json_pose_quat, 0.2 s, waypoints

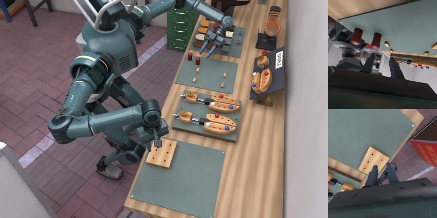R 393 -396 130, 0 0 -100, -67 -74 0, 26. L 425 306 75, -37 -73 -57, 89 -45 0, 40. Base. Camera 653 -991 1058, -23 63 -74, 94 33 -1
{"right": {"position": [0.393, -0.396, 0.130], "rotation": [0.000, -0.934, 0.358, 0.001], "gripper": 0.026}, "left": {"position": [0.425, 0.306, 0.075], "rotation": [0.240, 0.755, 0.467, -0.394], "gripper": 0.040}, "base": [0.000, 0.000, 0.000]}

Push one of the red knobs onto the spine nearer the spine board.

{"right": {"position": [0.392, -0.396, 0.130], "rotation": [0.000, -0.934, 0.358, 0.000]}, "left": {"position": [0.424, 0.306, 0.076], "rotation": [0.240, 0.755, 0.466, -0.393]}, "base": [-0.017, 0.000, 0.000]}
